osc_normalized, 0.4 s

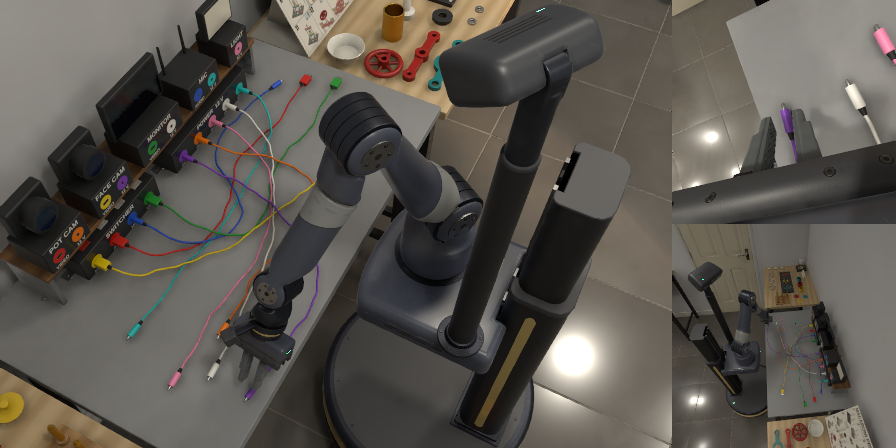R 255 410 57, 5 49 -87, 100 -10 0, 21. Base. Camera -123 783 1320, 26 -50 -83, -88 -47 0

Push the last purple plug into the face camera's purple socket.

[-0.007, 0.004, -0.179, -0.001, 0.001, 0.014, 0.62, 0.000, 0.000, 0.000]
